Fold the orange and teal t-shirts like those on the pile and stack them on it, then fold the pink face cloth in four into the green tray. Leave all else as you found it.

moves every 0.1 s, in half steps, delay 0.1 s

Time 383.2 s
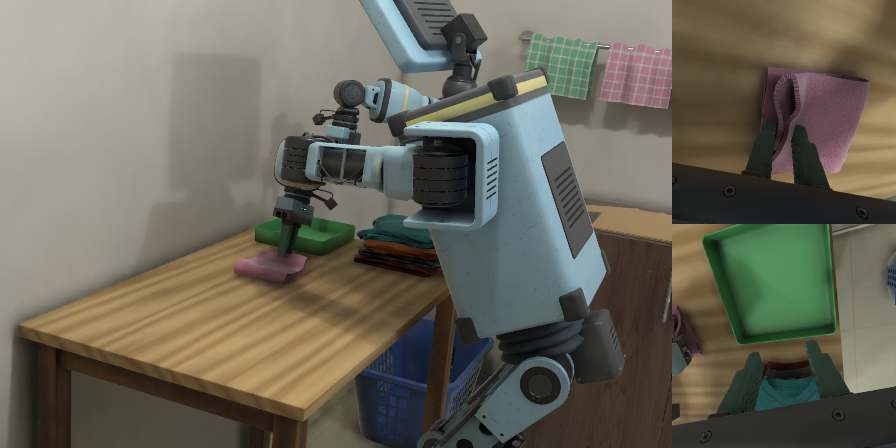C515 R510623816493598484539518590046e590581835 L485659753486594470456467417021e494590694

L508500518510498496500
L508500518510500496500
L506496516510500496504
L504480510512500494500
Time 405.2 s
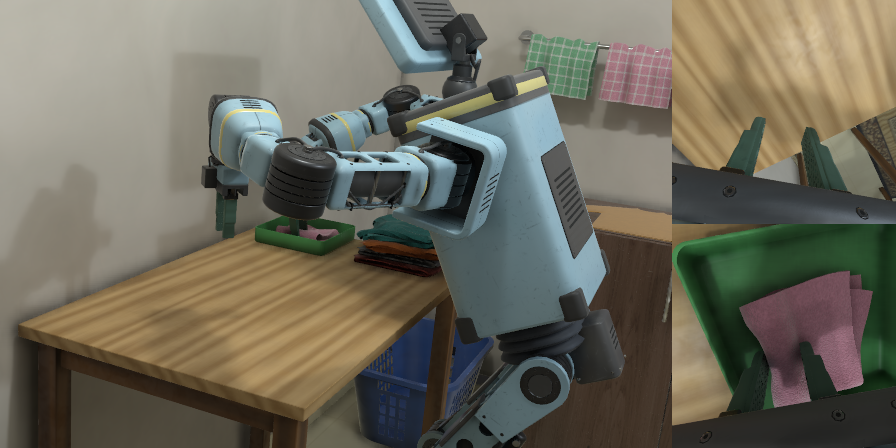C515 R490658804511597524541474588033e551575818 L461617647500600500537500407039e495574578

R498482498494500504500
R498482498494500502503
R498480498494500502500
R500480498494500502500
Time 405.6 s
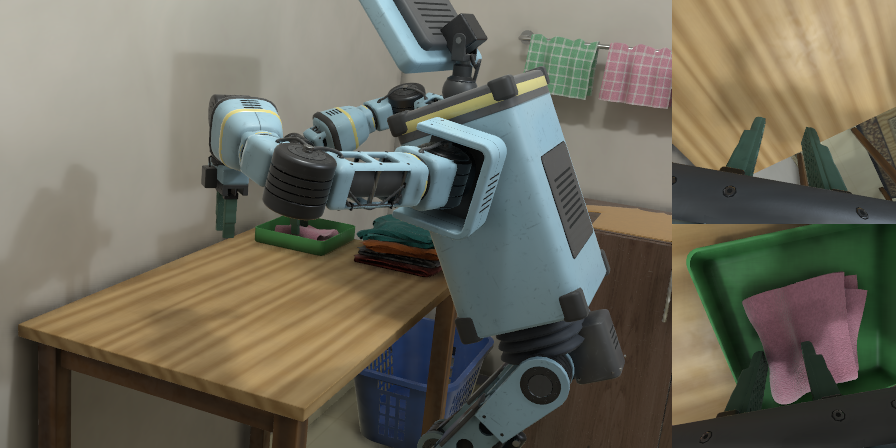C515 R490654804508598519541479589036e554573819 L461617647500600500537500407039e495574578

R500478498494500502508
R500468496492500504500
R500456494492500504508
R502450494492500504500e516476508
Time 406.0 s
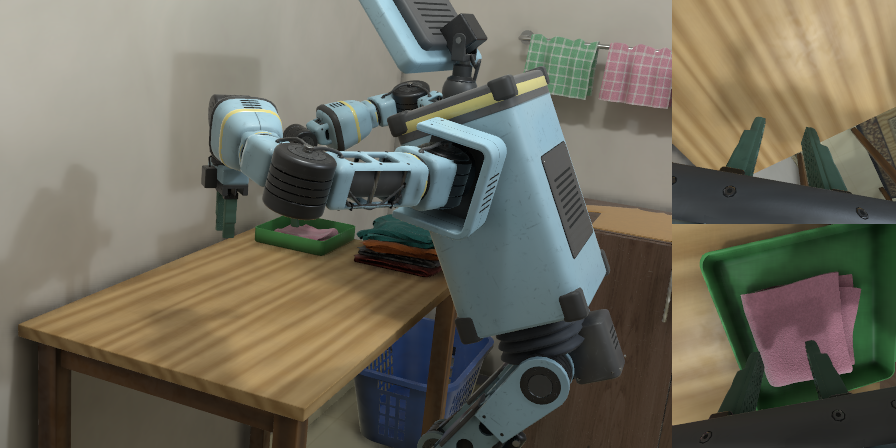C515 R490648803506599514542485590050e557571822 L461617647500600500537500407039e495574578

R502448492492502504508e516470506
R502448492492502504500
R500452494492500502500
R500470498
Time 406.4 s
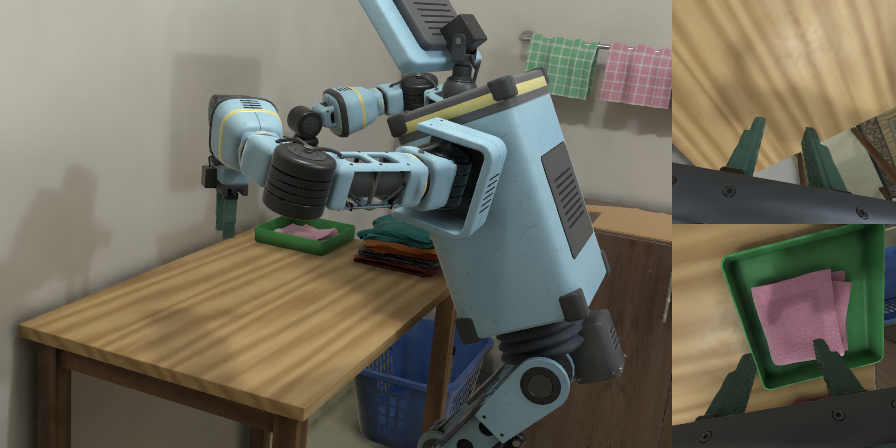C515 R490637801503600508543491590060e561565823 L461617646500600500537500407039e495574578

R500490500498500500500
hold
hold
R500508514498514502496
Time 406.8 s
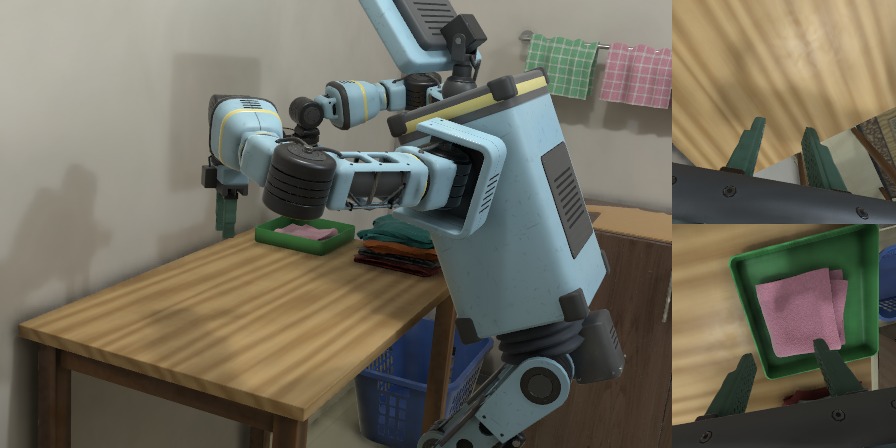C515 R491634801503600506542493590060e561565823 L461617647500600500537500407039e495574578

R502516530496528504492
R504518538496534506500
R502518538496534506496
R502518538494532506500
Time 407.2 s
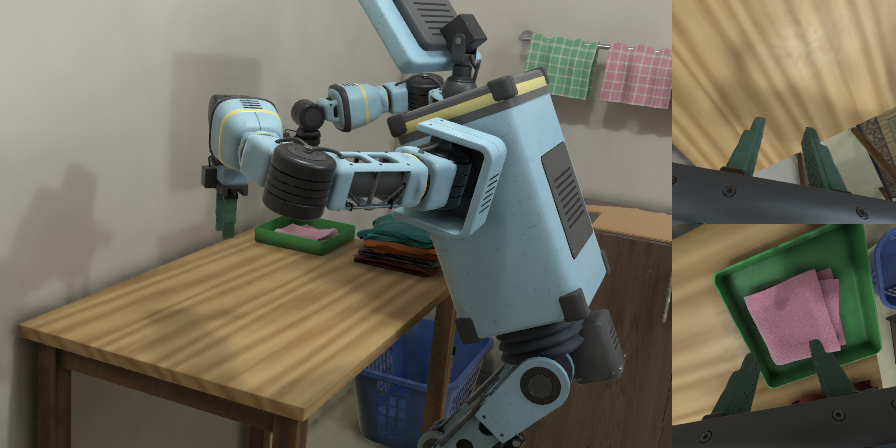C515 R491637807501600503560497580048e565568826 L461617647500600500537500407039e495574578

R502518538494532506496
R504518538496534504500e514506508
R502518536496534504496
R502516536496534506500
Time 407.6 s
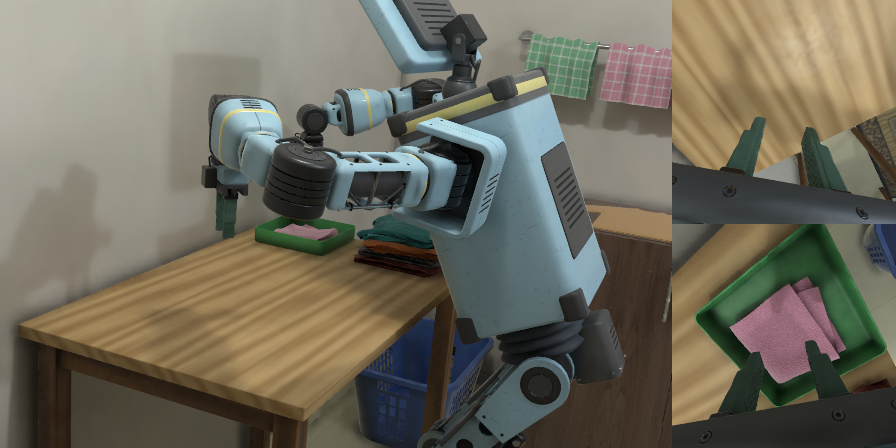C515 R491641816498600500578502563040e568570828 L461617647500600500537500407039e495574578

R502518538496532506496
R502516538496532504500
R502518536496532504500
R500522526498520504500
